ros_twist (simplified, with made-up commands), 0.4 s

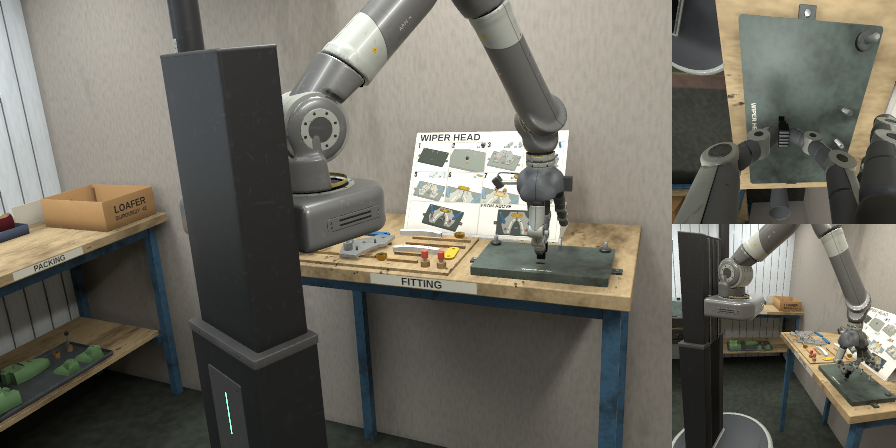R 587 -112 71, 6 2 -100, 92 39 6, 8, tips 0 -17 175, 30 118 163, 0 14 177, -30 119 162. Base. Camera -561 -864 523, 59 76 -27, 77 -63 -9

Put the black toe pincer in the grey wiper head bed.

twist: {linear: {x: -0.002, y: 0.001, z: -0.011}, angular: {x: 0.07, y: 0.04, z: 0.02}}
gripper: {position: 0.000}
thumb: {thumb_x: 0.000, thumb_y: 0.000, thumb_z: 0.000}
index: {index_x: 0.000, index_y: 0.000, index_z: 0.000}
middle: {middle_x: 0.000, middle_y: 0.000, middle_z: 0.000}
ring: {ring_x: 0.000, ring_y: 0.000, ring_z: 0.000}
cmd_vel: {linear: {x: 0.000, y: 0.000}, angular: {z: 0.000}}
